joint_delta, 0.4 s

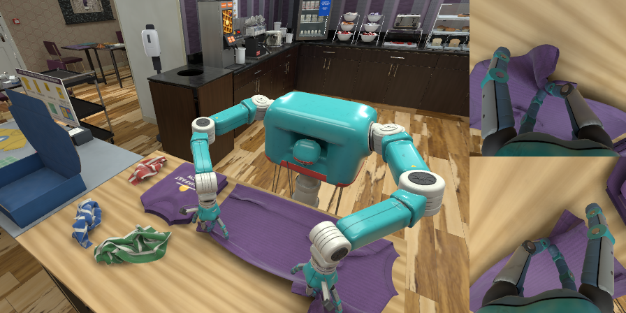R joints 83 36 -79 69 -91 79 44, 570 -160 854, 4 1 -100, -99 -10 -4, 0, tips 0 -4 124, 75 0 122, 0 9 123, -76 0 122. L joints 88 44 -84 62 -81 82 20, 594 250 901, 0 0 -100, 97 -26 0, 0, tips 0 3 123, 75 0 122, 0 -10 123, -76 0 122. Torso joints 399. Base. Camera 1007 304 1590, -66 -51 -55, -60 80 -2

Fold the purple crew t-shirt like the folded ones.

R498551498614472482569500t500525480i500500500m500465471r500500500 L520586507671511508680500t500477482i501500500m500534471r500500500
